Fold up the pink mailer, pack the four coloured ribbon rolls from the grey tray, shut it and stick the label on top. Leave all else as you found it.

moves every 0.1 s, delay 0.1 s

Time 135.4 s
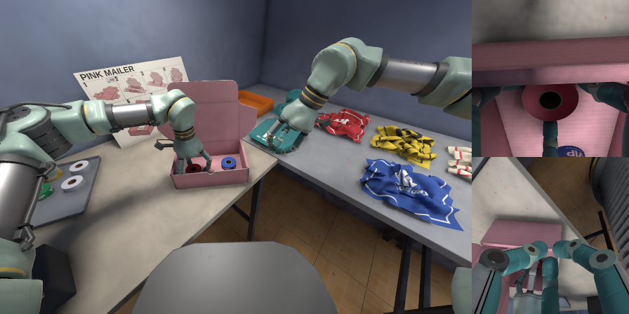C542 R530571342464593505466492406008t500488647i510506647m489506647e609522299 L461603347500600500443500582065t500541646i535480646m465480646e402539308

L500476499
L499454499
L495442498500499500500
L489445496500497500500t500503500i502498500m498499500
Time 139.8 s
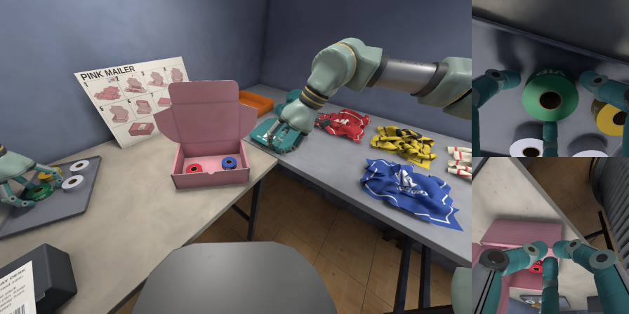C542 R530571342465593505466492406008t500488647i510506647m489506647e610522300 L341602323500600500406500533061t500537647i534481647m466481647e359544254

Lt500495499i494503499m506503499
Lt500492498i490506497m510506497
Lt500488497i485509495m514508495
hold
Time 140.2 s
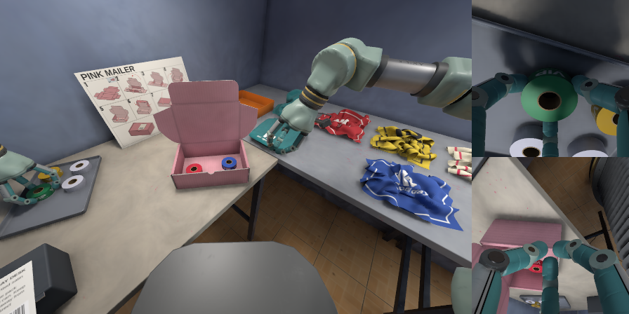C542 R530571342465593505466492406008t500488647i510506647m489506647e610522300 L341602323500600500406500533050t500532647i530483647m471484646e359544254

L501495499
L502481499e502490504
L504464499
L508451500
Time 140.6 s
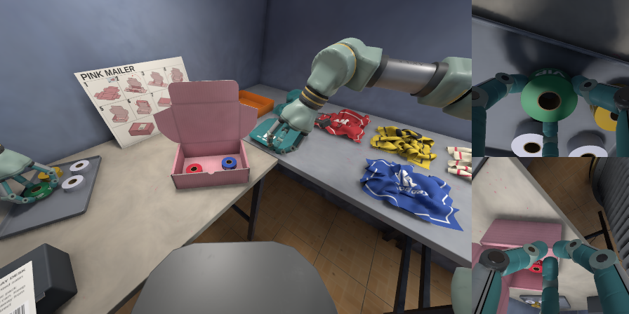C542 R530572342465593505466492406008t500488647i510506647m489506647e610522300 L342599323500600500406500533050t500532647i530483647m472484646e359543254

L511450501
L509465501
L505483500
hold
